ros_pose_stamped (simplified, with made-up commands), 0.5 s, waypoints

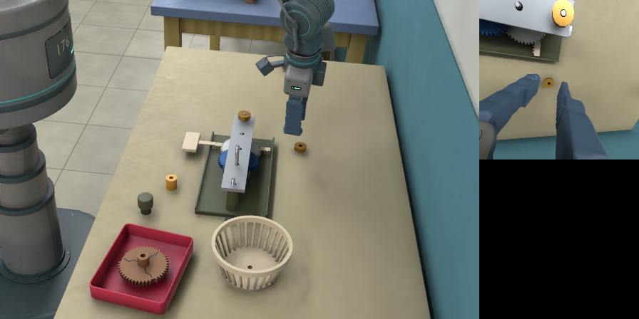R 676 -90 79, 2 19 -98, 11 98 19, 35. Camera 656 -1173 771, -7 80 -60, 99 12 5
pose: {position: {x: 0.6764, y: -0.0897, z: 0.0795}, orientation: {x: 0.054, y: 0.994, z: 0.096, w: 0.005}}
gripper: {position: 0.0348}

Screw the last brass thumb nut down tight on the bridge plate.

pose: {position: {x: 0.6901, y: -0.0868, z: 0.0353}, orientation: {x: -0.069, y: 0.993, z: 0.097, w: -0.005}}
